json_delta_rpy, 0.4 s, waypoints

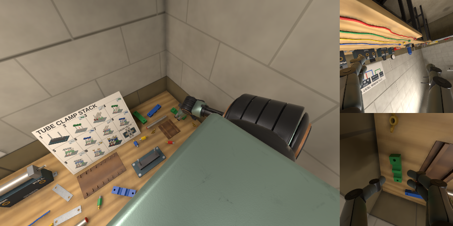R 408 -501 88, 37 -29 -88, 0 95 -31, 46, tips 0 -32 146, 12 31 147, -12 31 147. L 301 502 134, 63 72 -29, -65 69 30, 126, tips 0 75 145, 12 -74 147, -12 -74 147. Base. Head -47 54. Camera 98 -54 824, 40 -43 -81, -73 -68 0

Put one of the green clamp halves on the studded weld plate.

{"right": {"position": {"x": 42.4, "y": -24.9, "z": -58.2}, "rotation": {"roll": 17.8, "pitch": 21.5, "yaw": 3.5}, "thumb": {"thumb_x": 0.0, "thumb_y": 0.2, "thumb_z": 0.1}, "index": {"index_x": 0.0, "index_y": 0.4, "index_z": 0.1}, "middle": {"middle_x": 0.0, "middle_y": 0.4, "middle_z": 0.1}}, "left": {"position": {"x": 2.1, "y": -0.4, "z": -0.4}, "rotation": {"roll": 0.0, "pitch": 0.1, "yaw": 0.0}}, "base": {"forward": 0.1, "left": 0.1, "turn_left": 0.0}}
